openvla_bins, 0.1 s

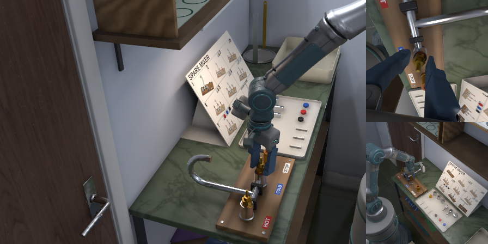R 222 126 1296, 4 81 59, -64 -43 63, 38. Base. Camera 924, -8 -83 -55

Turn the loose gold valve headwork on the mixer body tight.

126 130 126 125 92 104 107 128 128 128
